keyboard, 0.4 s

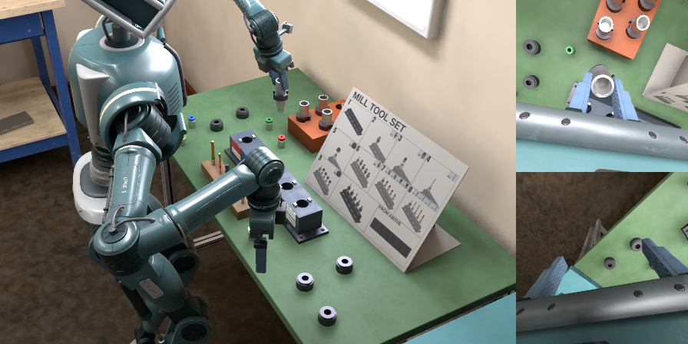R 10 985 1016, 0 100 -1, 8 1 100, 110. L 62 971 1664, 22 95 19, 64 1 -77, 29. Base. Camera 2014, 0 61 79, 100 0 0

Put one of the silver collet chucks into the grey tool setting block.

L> a62 f13 s45 q15 x11
